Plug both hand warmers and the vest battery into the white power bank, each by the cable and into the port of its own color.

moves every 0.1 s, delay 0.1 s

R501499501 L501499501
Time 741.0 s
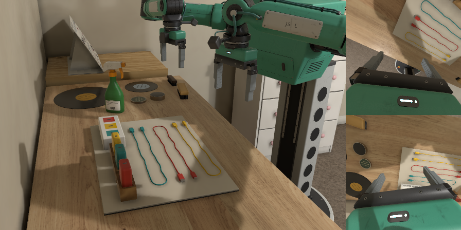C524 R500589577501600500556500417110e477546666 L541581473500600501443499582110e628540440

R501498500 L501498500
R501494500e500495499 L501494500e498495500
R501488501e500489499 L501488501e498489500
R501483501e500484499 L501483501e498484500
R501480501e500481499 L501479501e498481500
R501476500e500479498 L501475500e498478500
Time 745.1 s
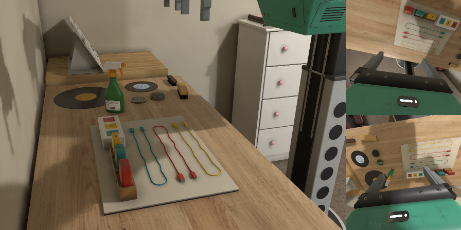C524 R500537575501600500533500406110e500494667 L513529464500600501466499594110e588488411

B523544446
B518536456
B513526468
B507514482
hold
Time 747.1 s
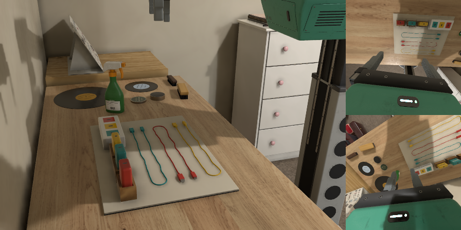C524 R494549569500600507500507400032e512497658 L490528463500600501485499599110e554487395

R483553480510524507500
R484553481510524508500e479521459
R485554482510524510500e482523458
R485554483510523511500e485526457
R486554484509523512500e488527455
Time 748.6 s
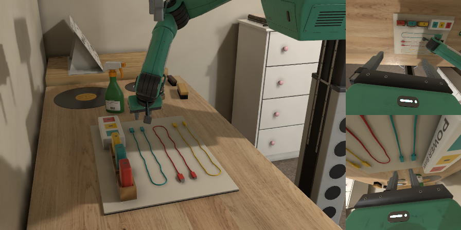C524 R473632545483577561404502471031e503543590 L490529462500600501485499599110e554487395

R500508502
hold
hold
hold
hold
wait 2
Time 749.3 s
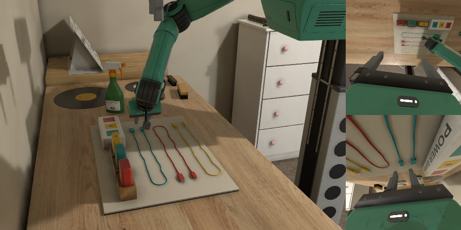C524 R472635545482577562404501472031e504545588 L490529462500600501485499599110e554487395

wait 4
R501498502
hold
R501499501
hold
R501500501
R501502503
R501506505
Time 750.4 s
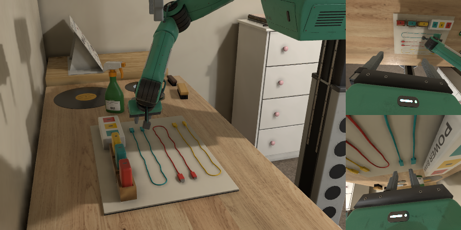C524 R472636545482577562404501472031e504545588 L490529462500600501485499599110e554487395

R501512508500501501500
R501517510
R501515507
R501511504499500500500
R501507502
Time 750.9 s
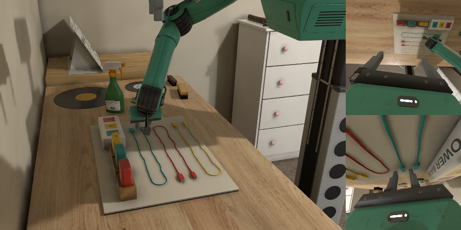C524 R473643548482576562404500473031e506548588 L490529462500600501485499599110e554487395

R501504502
hold
hold
R500499500500500500469
hold
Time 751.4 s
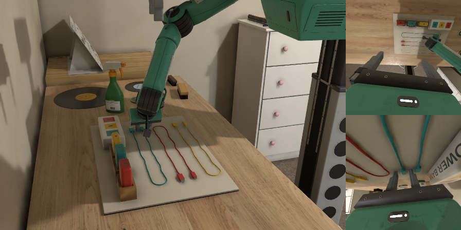C524 R473645549482577562404500473031e507550588 L490529462500600501485499599110e554487395

R501499501
hold
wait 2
R501496501
R501493500
R501489498499500500500
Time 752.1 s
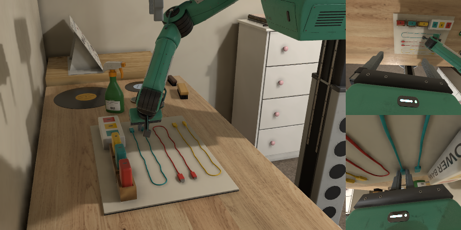C524 R473644549482577562404500473012e506549588 L490529462500600501485499599110e554487395

R502484495497500499500
R503475485490500497500
R505469473482500495500
R506469464476500493500
R506472459473501492500
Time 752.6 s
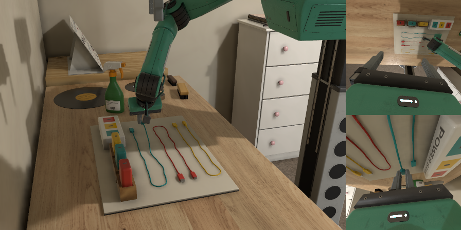C524 R474634541486586549404500472012e503543594 L490529462500600501485499599110e554487395

R505475456473501492500
R505477454473500493500
R505480453472500493500
R504482453472500492500
R504483452472500492500
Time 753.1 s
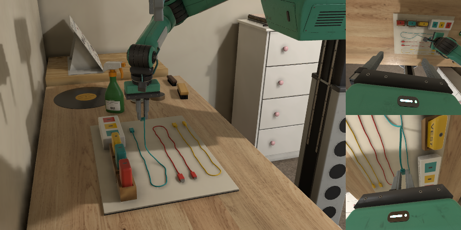C524 R476620516500600501404500473012e502542602 L490529462500600501485499599110e554487395

R503484452471500493500
R502486452471500493500
R500487453472500492500
R498490457474501493500
R496493463476501494500
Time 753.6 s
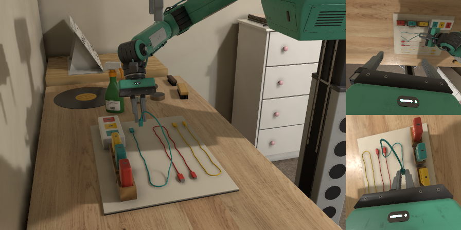C524 R477611489514586451404501473012e507551601 L490529462500600501485499599110e554487395

R494495471480500495500
R493498480486500497500
R494500489492501498500
R496500495
R498499499
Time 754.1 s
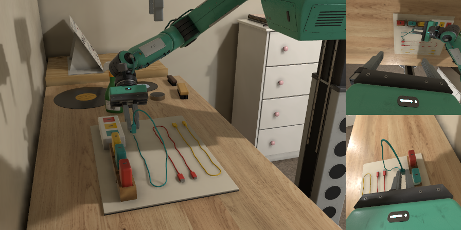C524 R473610475520565426403501474012e513560593 L490529462500600501485499599110e554487395

hold
hold
hold
hold
hold
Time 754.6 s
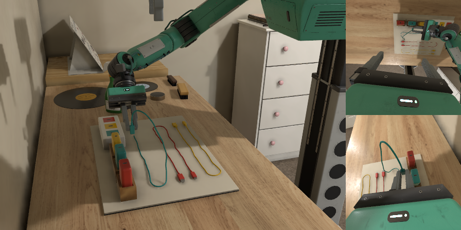C524 R472610474520564426403501475012e513560592 L490529462500600501485499599110e554487395

hold
R501499501
hold
R499499501
R496499500
R492499498
R488499497
R486501497
R487503497
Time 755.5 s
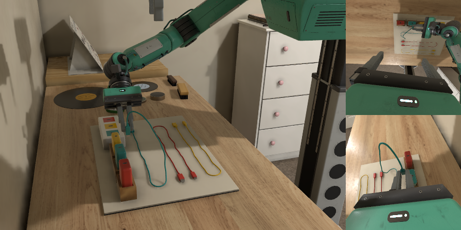C524 R468610473520565426403501474012e512558588 L490529462500600501485499599110e554487395

R490505498
R494507500500500501500
R498509501
R500509501
R501508501
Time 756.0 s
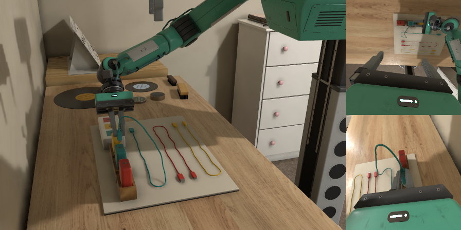C524 R463614472520565426403500474012e512557581 L490529462500600501485499599110e554487395

R501507501
R502507501
R502507501
R501507501
R502509501
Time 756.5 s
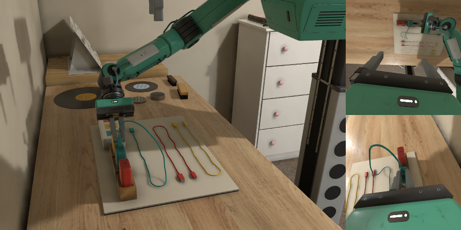C524 R463618472520564426403500474012e514558578 L490528462500600501485499599110e554487395

R502512501
R501514501
R502514501
hold
hold
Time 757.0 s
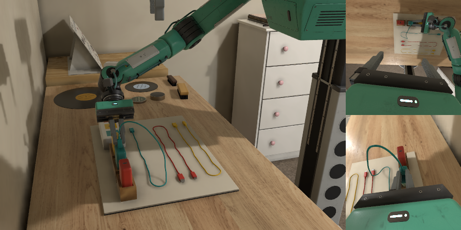C524 R463620472520563425403500474012e515558576 L491528463500600501485499599110e554487395

R502509501
R502504502
R502501501
R502498501
R502497501
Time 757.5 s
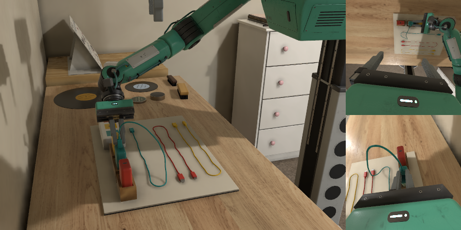C524 R463620472520564426403500474012e514559577 L490529462500600501485499599110e554488395

hold
hold
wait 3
R501498502
hold
hold
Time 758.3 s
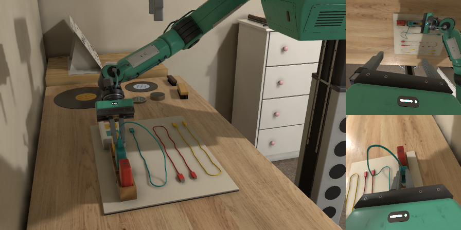C524 R463619472520565426403500474012e514558578 L490529462500600501485499599110e554487395

R502498502
hold
hold
R501499502500500500519
R501500502500500500522
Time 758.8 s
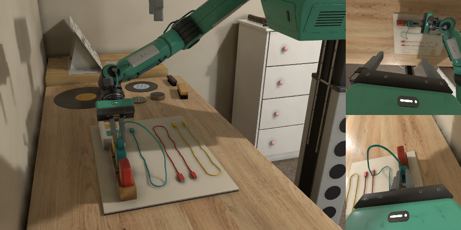C524 R463619472520565426403500474012e514558578 L490529462500600501485499599110e554487395

R501498504
R500494507
R498488513
R498483520501500500500
R504481531508500502500
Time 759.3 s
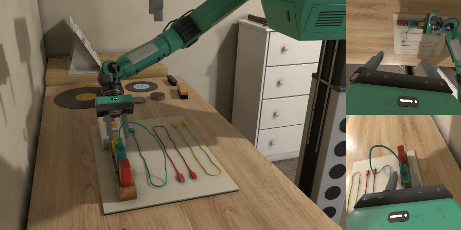C524 R462616476520565427403500474034e513558582 L490529462500600501485499599110e554487395

R513481539517499505500e486485541
R515486542525499507500
R513493543531500508500
R508498544533500508500
R504501546533500508500
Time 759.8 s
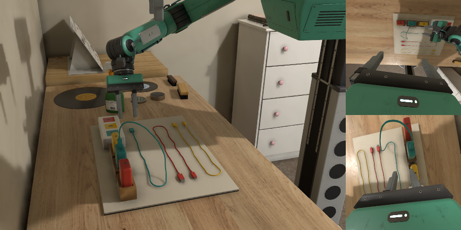C524 R468610497511591459403500474034e505548601 L490528463500600501485499599110e554487395

R501504548533499509500
R499506549532499509500
R498510549531500508500
R496515549531500508500
R495522547530500508500
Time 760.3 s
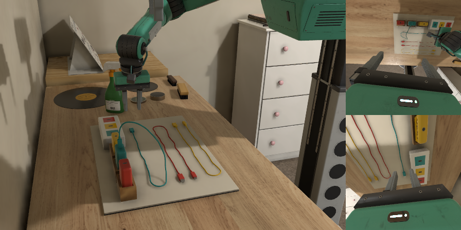C524 R467614523495598517404500473034e499535599 L490529463500600501485499599110e554487395

R494527543528500508500
R495530534524500507500
R496530525518500505500
R498526515512499503500
R499520508508499502500
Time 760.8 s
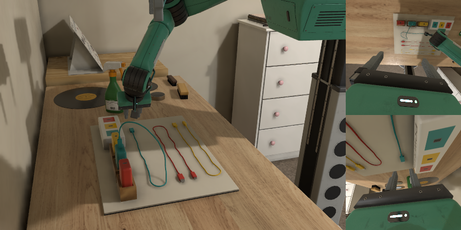C524 R464630541484581557404500473034e502539588 L490529462500600501485499599110e554487395

R500513504504500502500
R501507502502500501500
R501503502
hold
hold
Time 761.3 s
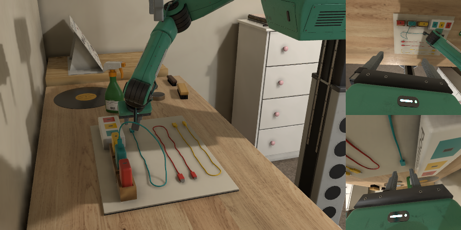C524 R464636543482577562404500472034e504544582 L490529462500600501485499599110e554487395

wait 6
R500499500
hold
hold
hold
R501503503
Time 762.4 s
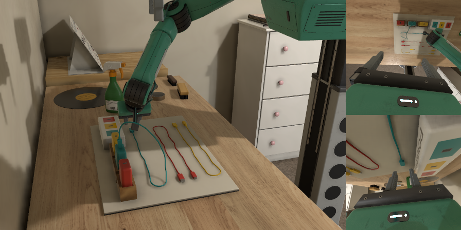C524 R464635542482577562404500472034e505544582 L490529462500600501485499599110e554487395

R500507505
R499513507
R499517508
R500516507500500501500
R500511504
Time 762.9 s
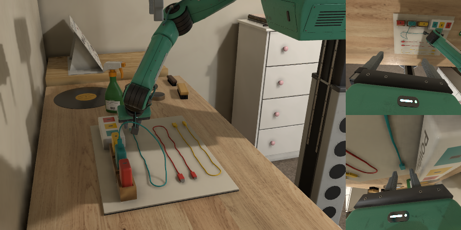C524 R463641545483577562404501472034e506547581 L490529462500600501485499599110e554487395

R500506502
R501504502
hold
R501500501
R501500501499499500466
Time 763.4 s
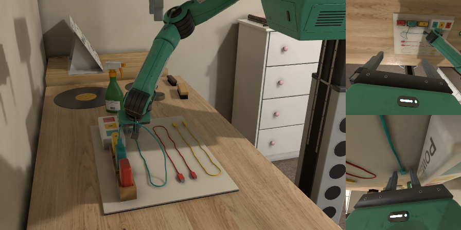C524 R463645546482576562404500472034e508549580 L490528462500600501485499599110e554487395

hold
hold
hold
hold
R500500501500500500500
hold
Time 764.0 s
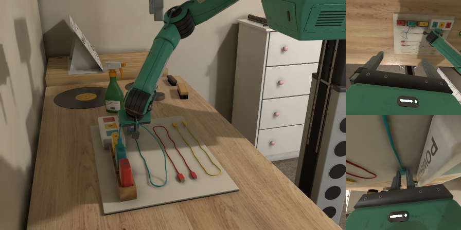C524 R463645546482577562404500472015e507549580 L490529462500600501485499599110e554487395

hold
R500498501
R500495501
R501490501499500500500
R502485500497500500500
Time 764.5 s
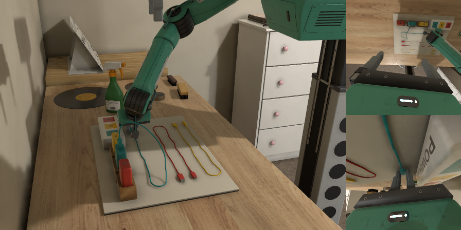C524 R463644546482577561404500471015e507548580 L490529462500600501485499599110e554487395

R503477497489500497500
R503472494480501494500
R503473491474501492500e491486551
R504477488470500490500
R504480486468500490500
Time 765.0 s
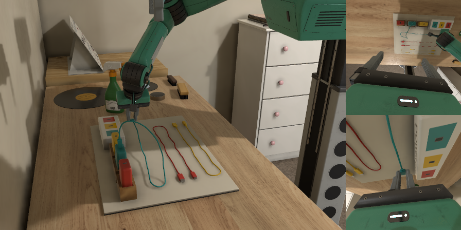C524 R464632542490594534404500472015e501540598 L490529463500600501485499599110e554487395

R504483485467500490500
R503486484467500491500
R501488484466500491500
R500490484466500490500
R499492484467501491500
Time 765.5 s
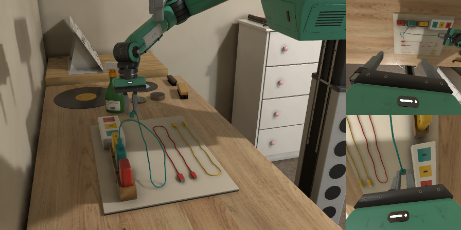C524 R465623533508596473404501472015e505543623 L490528463500600501485499599110e554487395

R496494484468501492500
R493496485470501492500
R491498487476500493500
R491500490482500496500
R493500494490501498500
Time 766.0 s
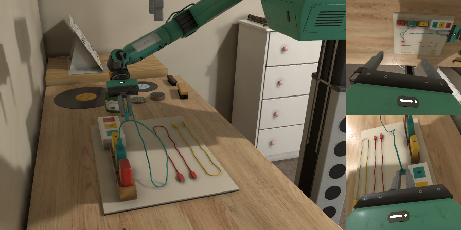C524 R461621525520568429404501473015e515557626 L490528463500600501485499599110e554487395

R495501497
hold
hold
hold
hold
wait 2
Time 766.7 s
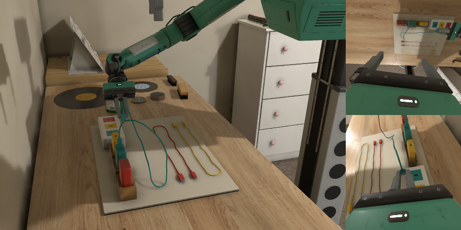C524 R459622523521564426403501474015e516560622 L490529463500600501485499599110e554487395

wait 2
R497499499
R492499498
R487499496
R485500495
R486501495
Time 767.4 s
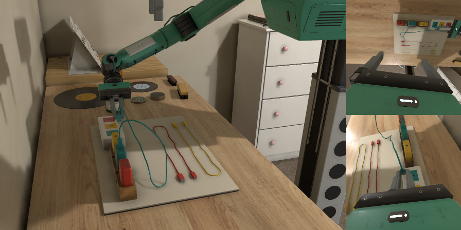C524 R454622522521563426404501474015e514559618 L490529463500600501485499599110e554487395

R488504496
R492506498
R497508500
R500508500
R501507501
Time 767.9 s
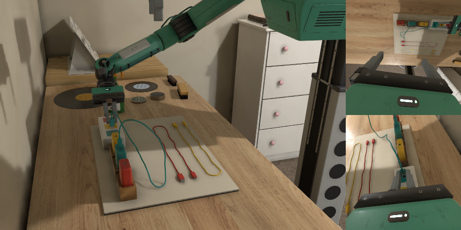C524 R449626520521564426404501474015e512559609 L490529463500600501485499599110e554487395

R501506501
R501506500
R501507500
R501508501
R502508501
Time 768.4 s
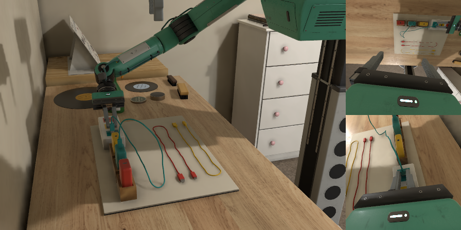C524 R449630520521563425403501474015e512560606 L490529463500600501485499599110e554487395

R502511501
R502513501
R502515501
R502512501
hold
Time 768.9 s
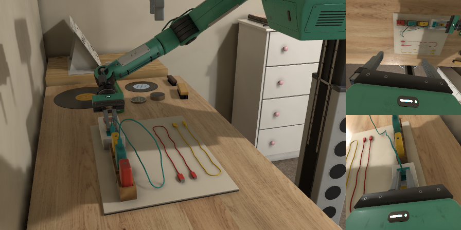C524 R449632520521562424404500474015e512560602 L491528463500600501485499599110e554487395

hold
R502508501
R502503501
R502500501
R502497501
